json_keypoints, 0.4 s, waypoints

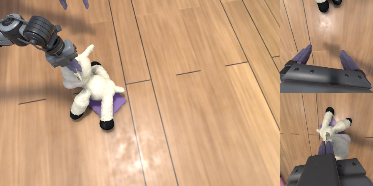R 366 -365 327, 28 -15 -95, -95 -15 -26, 6. L 384 11 269, 5 -9 -99, -97 25 -8, 94. Base. Camera 511 -808 1052, 8 37 -92, 98 -21 0
{"right": {"points": [331.6, -346.3, 440.7, 378.0, -362.8, 330.5, 353.1, -366.6, 323.7]}, "left": {"points": [378.0, 22.2, 388.5, 329.4, 25.2, 264.9, 439.5, -3.2, 273.5]}, "base": [0.0, 0.0, 0.000]}

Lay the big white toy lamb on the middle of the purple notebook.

{"right": {"points": [341.4, -377.2, 359.7, 388.7, -392.6, 249.7, 363.5, -396.1, 242.6]}, "left": {"points": [378.6, 22.0, 388.6, 330.1, 24.8, 265.0, 440.2, -3.5, 273.7]}, "base": [0.2, -0.2, 0.000]}
